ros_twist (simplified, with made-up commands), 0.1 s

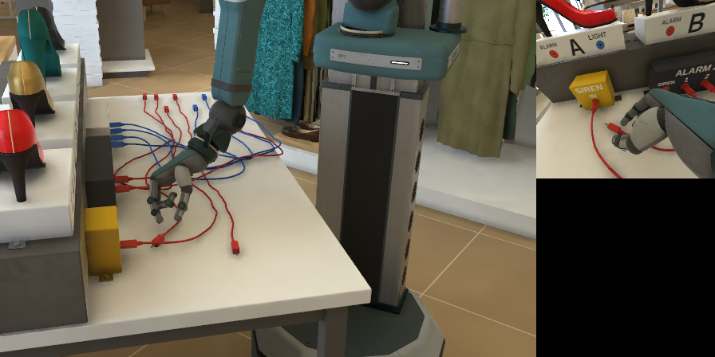R 613 -221 45, 66 32 -68, 24 -95 -21, 11, tips 15 29 124, 16 65 125, 6 43 74. Base. Camera 1583 372 628, -85 -34 -41, -38 93 2

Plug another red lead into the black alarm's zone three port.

twist: {linear: {x: 0.074, y: -0.022, z: -0.071}, angular: {x: 0.01, y: 0.12, z: 0.09}}
gripper: {position: 0.011}
thumb: {thumb_x: 0.000, thumb_y: 0.000, thumb_z: 0.000}
index: {index_x: 0.000, index_y: 0.000, index_z: 0.000}
middle: {middle_x: 0.000, middle_y: 0.000, middle_z: 0.000}
cmd_vel: {linear: {x: 0.000, y: 0.000}, angular: {z: 0.00}}
